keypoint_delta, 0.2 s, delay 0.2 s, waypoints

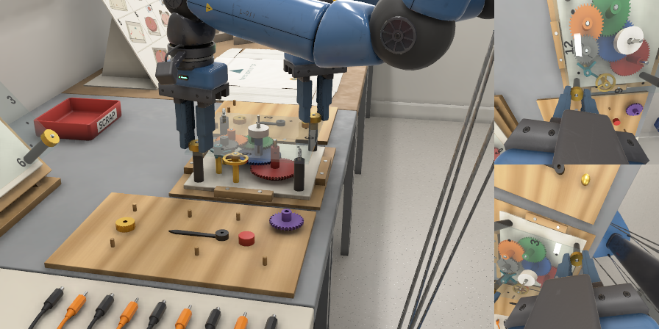R 109 357 1021, 0 100 0, 95 0 31, 23. L -83 357 900, 0 100 0, 87 0 -49, 23. Base. Camera 440, -1 40 91, 100 1 0

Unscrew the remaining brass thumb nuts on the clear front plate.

R500501500526499499472499501 L500500502482500520517500479 B500500500
